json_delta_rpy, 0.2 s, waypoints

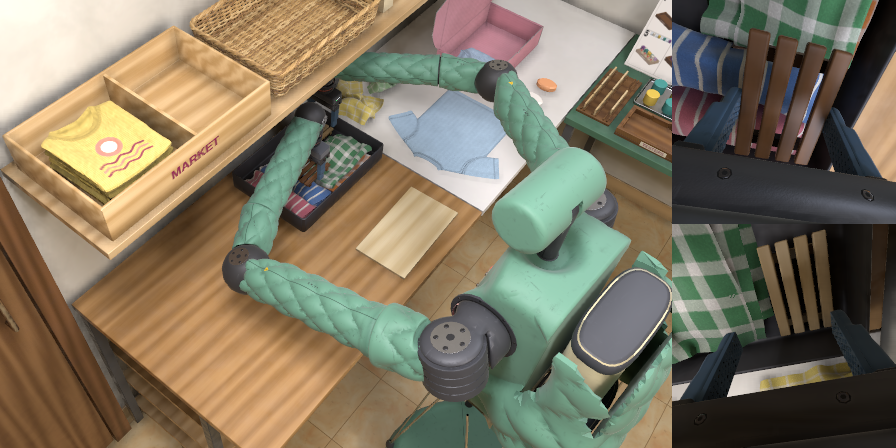R 963 -322 903, 0 0 -100, 100 9 0, 80. L 831 -127 910, 0 0 -100, -100 -10 0, 71. Base. Camera -137 878 2474, 39 -46 -80, -73 -68 4

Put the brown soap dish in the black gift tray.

{"right": {"position": {"x": -43.5, "y": -24.9, "z": 15.9}, "rotation": {"roll": 0.2, "pitch": 0.0, "yaw": -0.4}}, "left": {"position": {"x": 3.9, "y": -4.7, "z": 2.0}, "rotation": {"roll": 0.1, "pitch": -0.1, "yaw": 0.0}, "grip": 0.61}, "base": {"forward": 0.1, "left": 0.1, "turn_left": 0.1}}
